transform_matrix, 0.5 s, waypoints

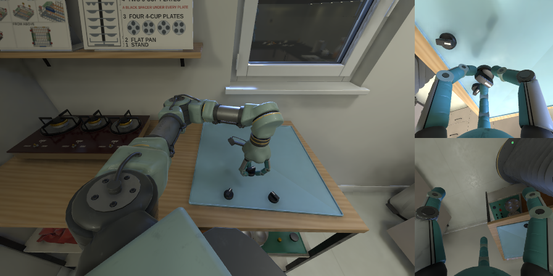R 346 -320 302, 0 0 -100, 0 100 0, 142, tips 0 -82 147, 71 41 147, -71 41 147. L 437 240 89, 0 0 -100, 59 81 0, 31, tips 0 24 145, 20 -11 145, -21 -12 145. Base. Head 50 40. Camera 80 65 559, 48 59 -65, 77 -64 0
right matrix: -1.000 0.000 -0.003 0.346 0.000 1.000 0.001 -0.320 0.003 0.001 -1.000 0.302; gripper: 0.142; thumb: 0.000 -0.082 0.147; index: 0.071 0.041 0.147; middle: -0.071 0.041 0.147
left matrix: -0.810 0.587 0.003 0.437 0.587 0.810 -0.005 0.240 -0.005 -0.002 -1.000 0.089; gripper: 0.031; thumb: 0.000 0.024 0.145; index: 0.020 -0.011 0.145; middle: -0.021 -0.012 0.145
base: 0.000 0.000 0.000
head: 0.881 0.700

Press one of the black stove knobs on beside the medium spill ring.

right matrix: -1.000 0.000 -0.003 0.346 0.000 1.000 0.001 -0.319 0.003 0.001 -1.000 0.303
left matrix: -0.991 0.130 0.001 0.313 0.130 0.991 -0.003 0.436 -0.001 -0.003 -1.000 0.102; gripper: 0.016; thumb: 0.000 0.010 0.139; index: 0.001 -0.001 0.135; middle: -0.002 -0.001 0.135
